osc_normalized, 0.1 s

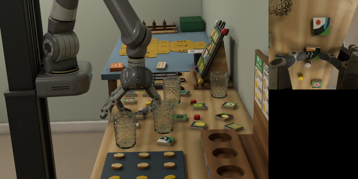R 344 -285 16, -5 0 -100, -100 1 5, 36, tips 0 -31 158, 30 116 164, 0 28 160, -30 115 164. Base. Camera 326 -1764 563, 1 96 -30, 100 -3 -6

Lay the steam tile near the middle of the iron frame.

[0.005, 0.048, 0.079, 0.001, 0.000, 0.055, 0.72, 0.000, 0.000, 0.000, 0.000, -0.010, 0.008, 0.000, 0.000, 0.000, 0.000, -0.007, 0.007, 0.000, 0.000, 0.000]
